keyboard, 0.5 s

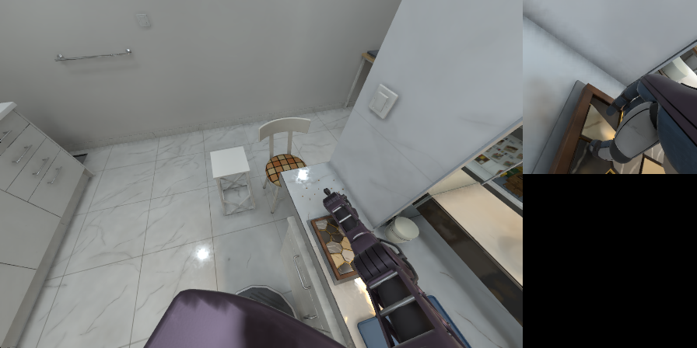R 358 724 319, 2 100 0, 100 -2 4, 23, tips 13 15 104, 12 64 106, 6 38 54, -8 35 49, -18 34 44. Base. Camera 767, 0 79 62, 100 0 0

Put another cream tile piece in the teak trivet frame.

> d1 r11 s2 q1 z7 thumb 0 -4 0 index 0 4 -1 middle 0 0 2 ring 0 0 1 little 0 -1 2
